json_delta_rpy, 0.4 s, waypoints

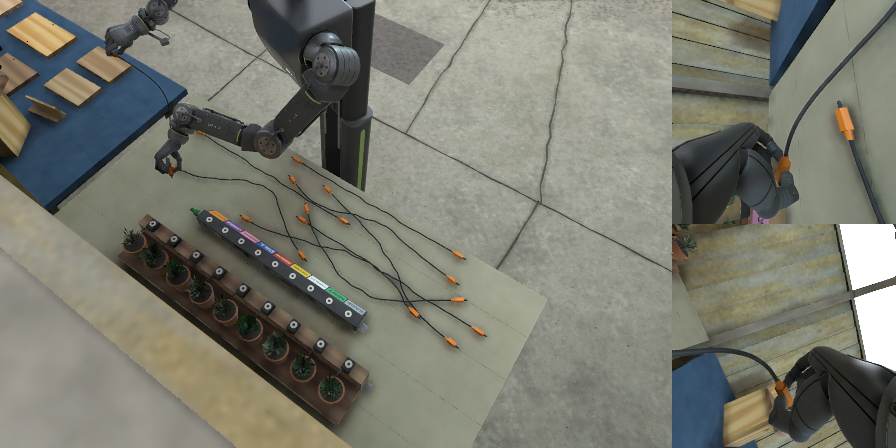R 505 -411 269, 71 -22 -67, 69 44 58, 3, tips 15 28 90, 15 49 92, 5 38 53, -8 37 47, -18 35 43. L 532 -56 60, 22 56 -80, -95 32 -4, 3, tips 15 -28 90, 16 -49 91, 5 -38 53, -8 -35 48, -18 -35 43. Base. Camera 614 990 1314, -28 -41 -87, -82 57 0

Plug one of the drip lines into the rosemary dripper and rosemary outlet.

{"right": {"position": {"x": 7.7, "y": -10.0, "z": -24.9}, "rotation": {"roll": 17.5, "pitch": 1.0, "yaw": -8.6}, "grip": 0.00, "thumb": {"thumb_x": 0.4, "thumb_y": 7.1, "thumb_z": -3.1}, "index": {"index_x": 0.9, "index_y": -6.6, "index_z": -3.4}, "middle": {"middle_x": 0.0, "middle_y": 0.0, "middle_z": -0.1}, "ring": {"ring_x": -0.1, "ring_y": -0.4, "ring_z": 0.1}, "little": {"little_x": 0.3, "little_y": -0.1, "little_z": 0.2}}, "left": {"position": {"x": -3.2, "y": 9.9, "z": 24.8}, "rotation": {"roll": -15.6, "pitch": -3.8, "yaw": 9.4}, "grip": 0.00, "thumb": {"thumb_x": 2.0, "thumb_y": -11.4, "thumb_z": -6.5}, "index": {"index_x": 1.7, "index_y": 10.4, "index_z": -5.4}, "middle": {"middle_x": 0.0, "middle_y": 0.0, "middle_z": -0.1}, "ring": {"ring_x": -1.0, "ring_y": -1.2, "ring_z": -1.2}, "little": {"little_x": 0.3, "little_y": 0.0, "little_z": -0.1}}, "base": {"forward": -0.2, "left": 0.1, "turn_left": 0.0}}
